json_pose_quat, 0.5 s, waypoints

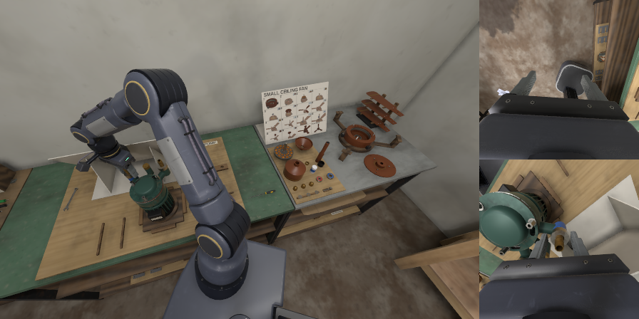R 498 -349 223, 0 0 -100, 99 -11 0, 45. L 436 400 324, 0 -1 -100, 26 -96 1, 92. Base. Head -76 52. Camera -9 -74 792, 14 -60 -78, -97 -24 0
{"right": {"position": [0.498, -0.349, 0.223], "rotation": [0.000, 0.744, 0.668, 0.000], "gripper": 0.045}, "left": {"position": [0.436, 0.400, 0.324], "rotation": [0.004, 0.991, 0.133, -0.003], "gripper": 0.092}, "base": [0.000, 0.000, 0.000], "head": [-1.333, 0.901]}

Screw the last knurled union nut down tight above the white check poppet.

{"right": {"position": [0.498, -0.348, 0.223], "rotation": [-0.001, 0.746, 0.666, -0.001], "gripper": 0.008}}
